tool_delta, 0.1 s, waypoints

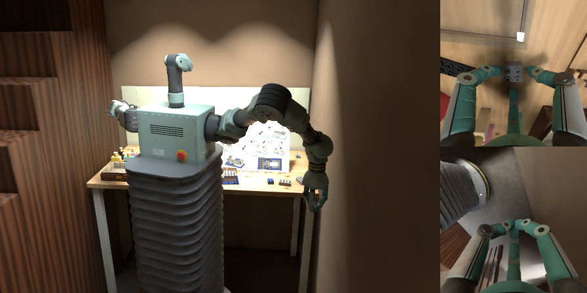R 336 641 1095, 0 100 0, 53 0 -85, 0, tips 0 -5 146, 5 7 147, -8 6 147. L -340 790 1900, 0 100 0, 50 0 -87, 50, tips 0 33 146, 29 -17 147, -28 -16 147. Base. Camera 810, 0 34 94, 100 1 0

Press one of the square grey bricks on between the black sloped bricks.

R500500500500500498500t500503499i496497498m504498498 L500500499500500500478t500489500i489507500m511506500 B500500500
